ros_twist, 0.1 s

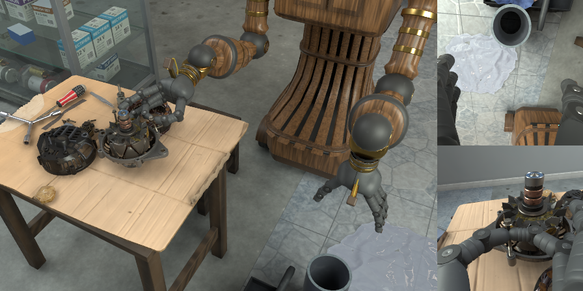R 666 -240 600, 98 -4 -21, -4 -100 0, 0, tips 0 -10 129, 23 78 145, 0 6 131, -23 78 145. L 579 237 456, 0 0 -100, 0 -100 0, 126, tips 0 76 145, 23 -74 147, 0 -74 147, -23 -74 147. Camera 1271 287 1242, -64 -37 -68, -48 88 -2

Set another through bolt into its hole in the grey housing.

right_twist: {linear: {x: -0.014, y: 0.001, z: 0.004}, angular: {x: -0.04, y: -0.36, z: 0.13}}
right_gripper: {position: 0.000}
right_thumb: {thumb_x: 0.000, thumb_y: 0.000, thumb_z: 0.000}
right_index: {index_x: 0.000, index_y: 0.000, index_z: 0.000}
right_middle: {middle_x: 0.000, middle_y: 0.000, middle_z: 0.000}
right_ring: {ring_x: 0.000, ring_y: 0.000, ring_z: 0.000}
left_twist: {linear: {x: 0.000, y: 0.000, z: 0.000}, angular: {x: 0.00, y: 0.00, z: 0.00}}
left_gripper: {position: 0.126}
left_thumb: {thumb_x: 0.000, thumb_y: 0.000, thumb_z: 0.000}
left_index: {index_x: 0.000, index_y: 0.000, index_z: 0.000}
left_middle: {middle_x: 0.000, middle_y: 0.000, middle_z: 0.000}
left_ring: {ring_x: 0.000, ring_y: 0.000, ring_z: 0.000}
